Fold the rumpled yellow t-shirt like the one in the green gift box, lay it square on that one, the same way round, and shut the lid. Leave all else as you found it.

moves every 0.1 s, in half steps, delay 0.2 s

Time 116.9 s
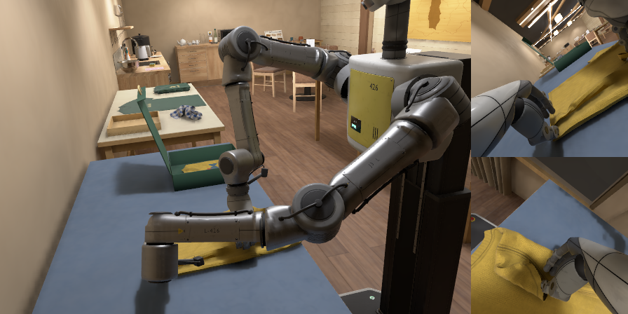C521 R498652482494593537514538408022t516532634i525570636m506570635r489571631e503520531 L443652454487591539529541414024t515469634i525429635m506429635r489429631e538595414

R500500527 L501496522
R501500531 L502496526e494494510
R502498533e483510539 L503496528
R502498533e479516549 L503496528
R504500532e481516548 L505498530
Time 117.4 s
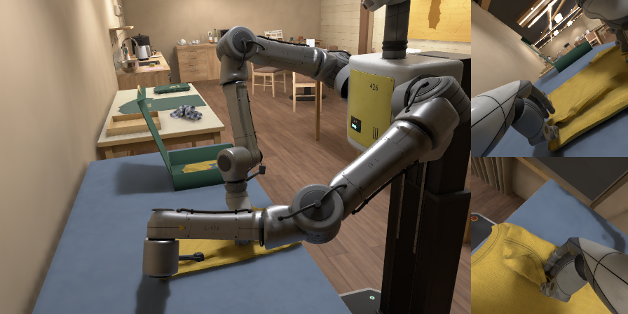C521 R497652488495593537514537408023t515531634i525571636m506571635r489571631e499521539 L442652459487591539529541414024t515469634i525429635m506429635r489429631e538595415

R506500532e484518543 L505496528
R506500532e485518547 L504496526
R505498530e487520547 L504496526
R508500531e488520550 L504498526
R508500531e490520550 L506498525
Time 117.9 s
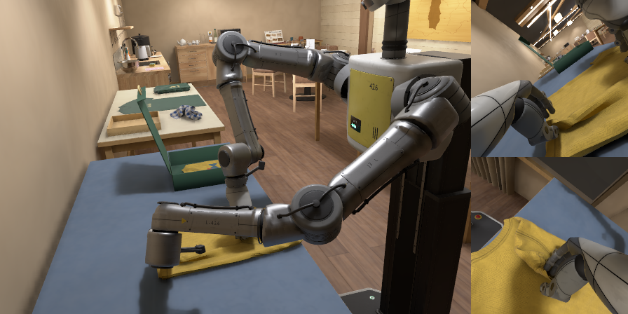C521 R498652496495593537514537408023t515531634i525571636m506571635r489571631e494526555 L443652466487591539529541413024t515469634i525429635m506429635r489429631e538596416

R510498531e492520549 L506498525
R510498531e495516538 L506496523
R509500529 L506496523
R511500528 L505498521
R511498528 L505498521
